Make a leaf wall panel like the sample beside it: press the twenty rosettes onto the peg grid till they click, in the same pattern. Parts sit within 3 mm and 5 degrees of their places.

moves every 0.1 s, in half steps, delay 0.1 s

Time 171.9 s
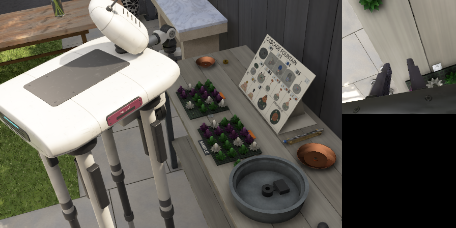C537 R473765703500600500599500513030e412715637

R467502604502492500500
R470508598502492500500
R473518584502494502500
R481532559502494502500
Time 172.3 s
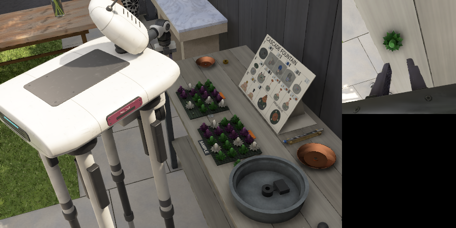C537 R467766723500600499598500518030e425716643

R489540533
R497536514502498500500
R500524504
R502512500
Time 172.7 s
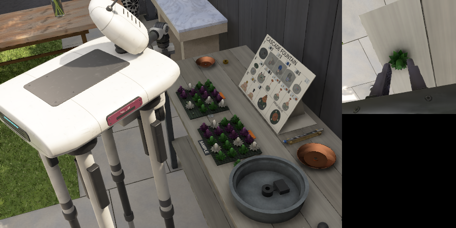C537 R465773727500600500598500520030e428719644

hold
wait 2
R500500500500500500470
hold
hold
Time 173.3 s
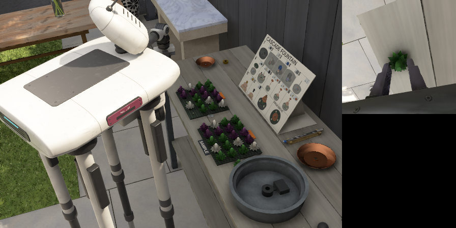C537 R465774727500600500598500520030e428719644

hold
hold
hold
R500494500
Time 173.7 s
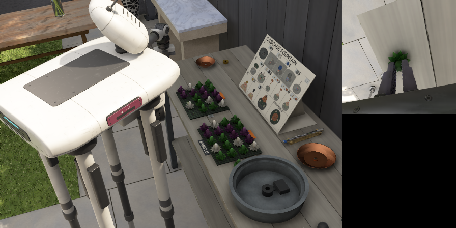C537 R465774727500600500598500520012e428719644

R500484500
R500464498
R502442494500504500500
R508434475500506500500
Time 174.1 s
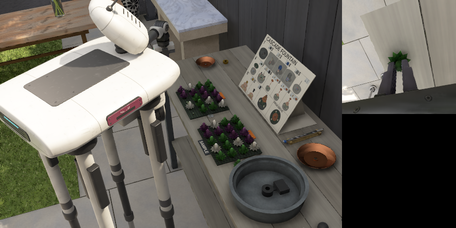C537 R466767727500600500598500519012e428716644

R519438441500506500500
R527456414500506500500
R533480396498506500500
R537496389498506498500e436508469
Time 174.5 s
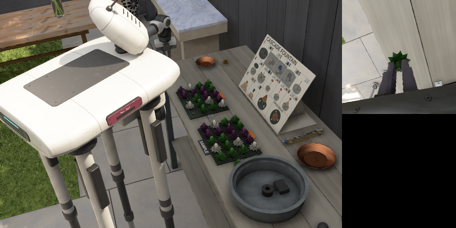C537 R471757711499600501599501515012e416710638

R537502387498508498500e446508471
R537502387498508500500e454504472
R537502387496506500500
R537500389496506500500
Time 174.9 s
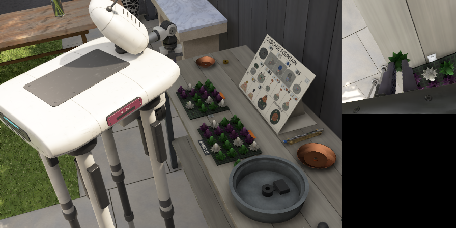C537 R478757687500600501600500510012e406711633

R537500389498506500500
R537502387498506500500
R537502387498506500500
R537506391498506498500
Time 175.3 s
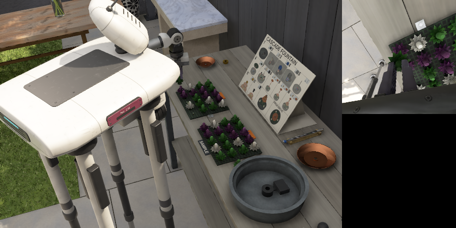C537 R486758664499600501600501505012e402710630

R535514397498506498500
R527528418498506500500
R518542449498506500500
R510546477
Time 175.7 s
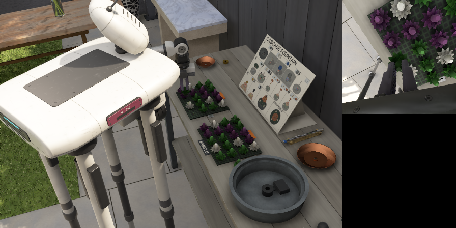C537 R491763647499600501600501501012e403712630

R503536492
R500520498500502500500
hold
hold
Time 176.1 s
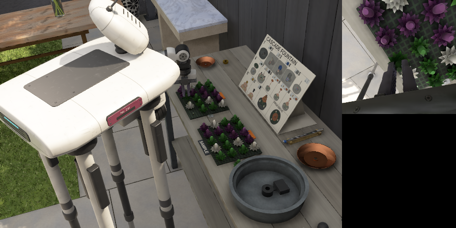C537 R492768646500600501600500500012e402714630

hold
R500506502
R498512502
R498520500
R500524500
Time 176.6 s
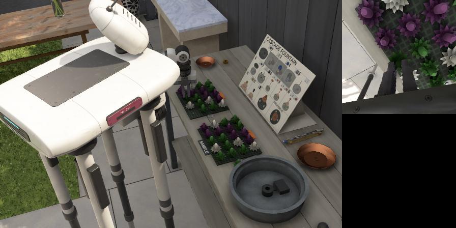C537 R491771646500600500600500500012e402716630

R500524500
R500524500
R500520500
hold
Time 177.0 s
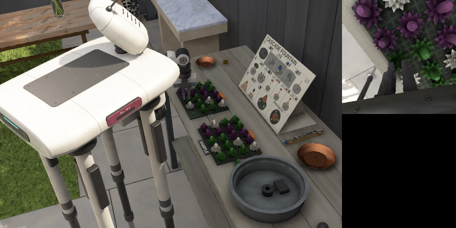C537 R492773646500600501600500500012e402717630

hold
hold
R500510502498500500518
R500504502
R500502502
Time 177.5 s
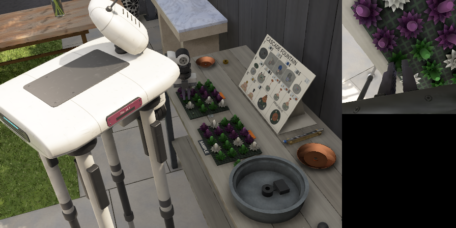C537 R492773646500600500600500500012e402717630

R500500502
R500496500
R500494500
R500488500
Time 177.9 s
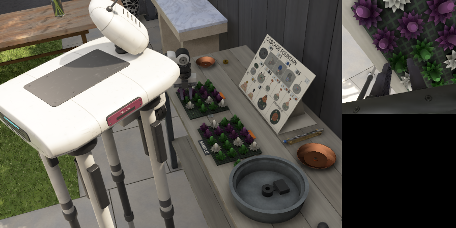C537 R492773647500600500600500500030e402717630

R502478496
R511468483500496500500
R525464464500494500500
R543474439500494500500
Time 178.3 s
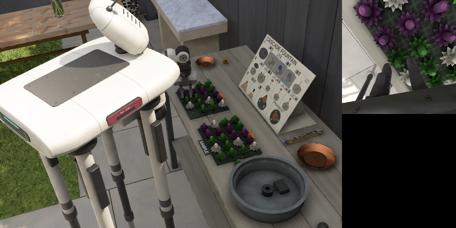C537 R493768644500600500600500501030e404713631

R557488418500492500500
R560498407500492502500
R560500403500492500500
R558500400500492500500
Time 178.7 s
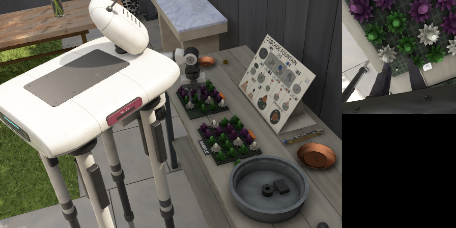C537 R505765627499600501600501507030e417709638

R556500400498492500500
R552502400498494500500
R551502398498492500500
R549500398500492500500
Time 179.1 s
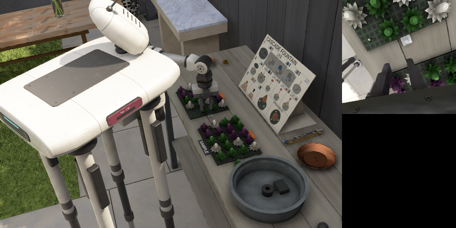C537 R516765606499600501599500512030e438704645

R547500396500492500500
R545500395498492500500
R543500395498492500500
R539500395498492500500
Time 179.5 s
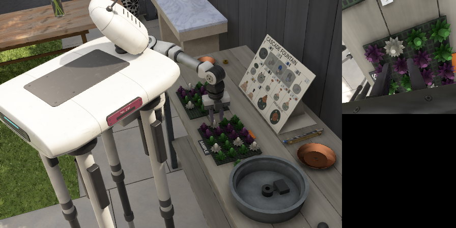C537 R526765584499600501598501518030e465698645

R537502393500492500500
R535502393500492500500
R531500390498492500500
R529500390498492500500e623512446
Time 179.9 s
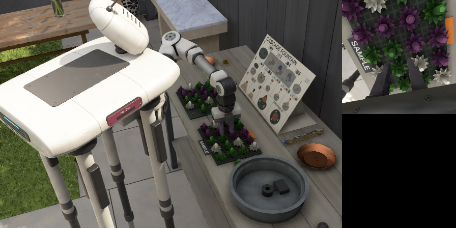C537 R534766561499600501597501524030e492693636

R527500392500494498500e621530442
R525508396500494500500e610522433
R520516405500492500500
R514530433498492500500
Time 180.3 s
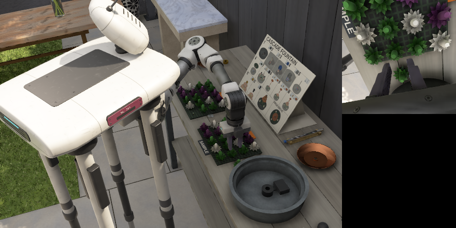C537 R540767538499600501596501529030e516696622

R507540462
R503538484498498500500
R500526496
R500512500
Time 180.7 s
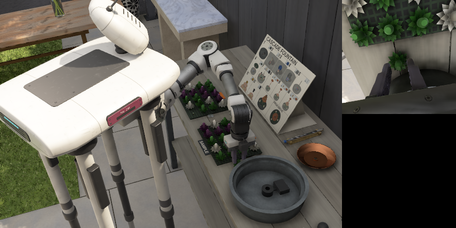C537 R541774531499600500595501532030e521699617

hold
hold
R498498500
R498496498500500498470
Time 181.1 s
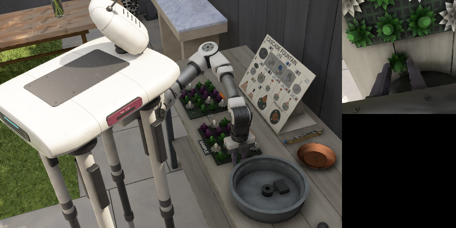C537 R541775531499600500595501532030e521699618

hold
R500500500500500500500
hold
R500500500
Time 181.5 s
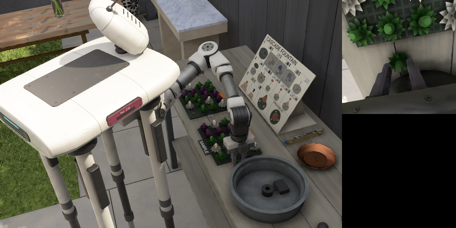C537 R541774530500600500595500532019e521699617

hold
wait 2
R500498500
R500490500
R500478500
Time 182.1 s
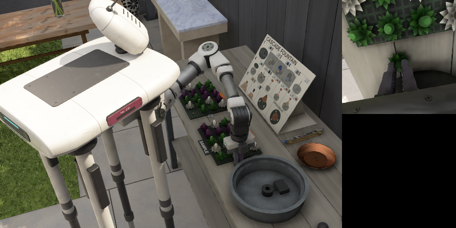C537 R541774530500600500595500532012e521699617

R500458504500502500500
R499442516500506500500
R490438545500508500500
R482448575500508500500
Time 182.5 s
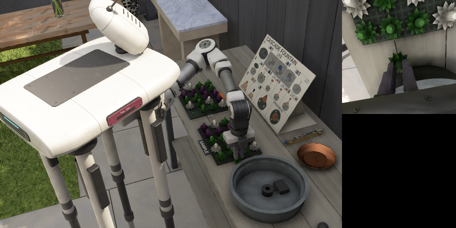C537 R541764533500600500596500529013e515694622

R476468594500508500500
R471484604502508500500
R471496606502508500500
R469500608500508500500
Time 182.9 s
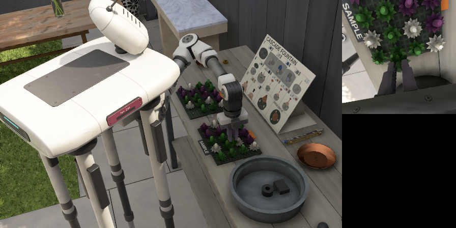C537 R535758553500600500597500524012e493696637

R469500608500508502500
R467500606502508500500
R465500603502508500500
R463500605502510500500
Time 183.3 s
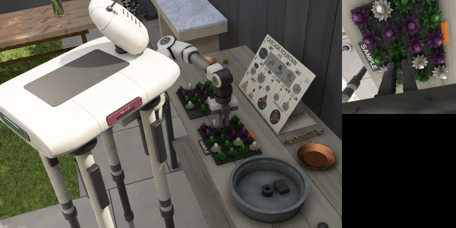C537 R528758575500600500598500518012e467704646

R461500605500510500500
R459500603500508500500
R456498601502508500500e390538493
R452498598502508500500e391532485
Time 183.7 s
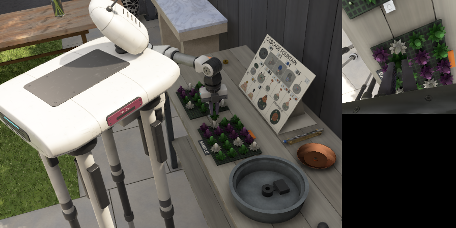C537 R520758598500600500599500511012e441712647

R444500596502508500500e384500470
R436502589502508500500e387490461
R430508570502508500500
R432518551500508500500
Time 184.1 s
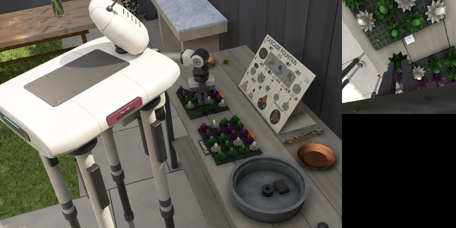C537 R507758617500600500600500505012e418714639

R452534528500508502500
R477546510500506502500
R494540501
R500526500
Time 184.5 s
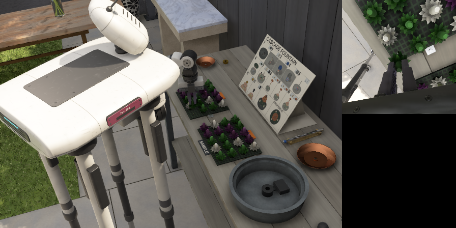C537 R498766622500600500600500500012e410720636

R500512500
hold
hold
hold
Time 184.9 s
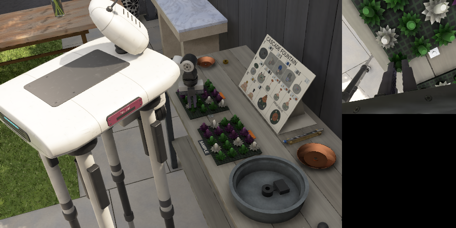C537 R498768622500600500600500500012e409721636

R502506500
R502514502
R502520502
R500522500
R500524500
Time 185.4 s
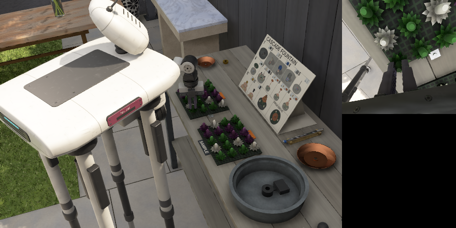C537 R499771623499600500600501500012e410723636

R500524500
R500516500
R500516500
hold
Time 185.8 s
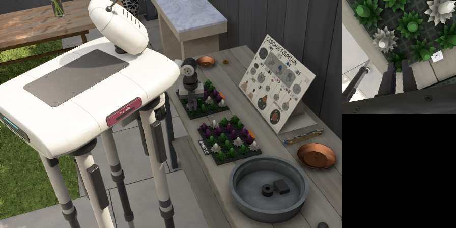C537 R499773623500600500600500500012e409723636

hold
R500508500500500500533
R500502500
R500500500
hold
R500496500
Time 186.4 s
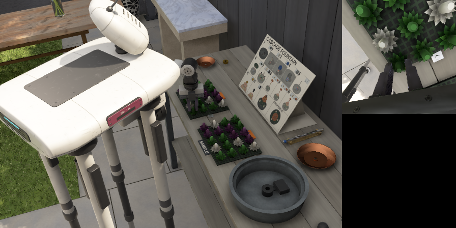C537 R499773623500600500600500500038e409723635

hold
R500488500
R500478500
R500460500
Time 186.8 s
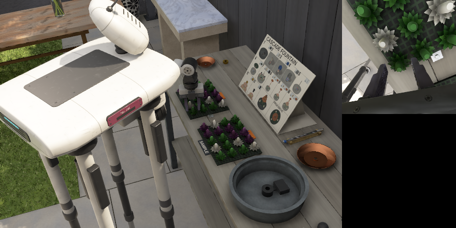C537 R499771623500600500600500500045e409722635

R500440502
R500418506e500442496
R497408512e495420488
R492414527e489432483
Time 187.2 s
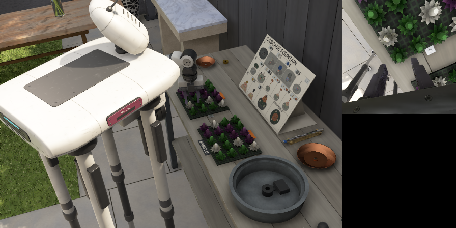C537 R499757623500600500600500500045e409710634

R486430543e484448479
R484462553e480456474
R484486551e482476480
R489500539e489496491
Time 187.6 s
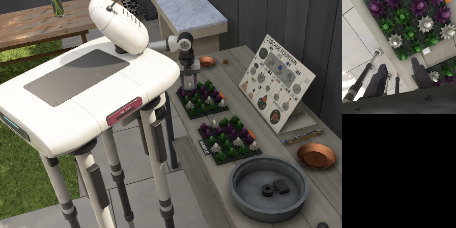C537 R496745632500600500600500500045e406702630

R494502526
R497502512
hold
hold
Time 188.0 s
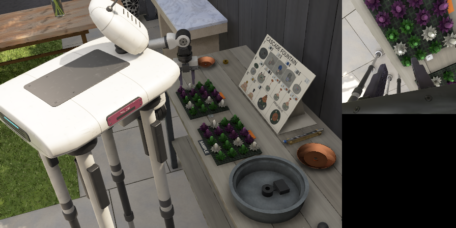C537 R494745637500600500600500500045e405702630

R500500500
hold
hold
hold
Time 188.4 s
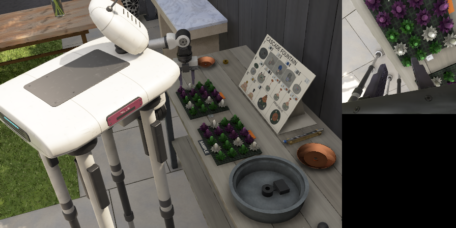C537 R494745637500600500600500500045e405702630

hold
hold
hold
hold
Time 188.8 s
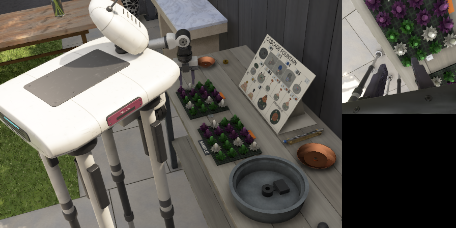C537 R494745637500600500600500500045e405702630

done
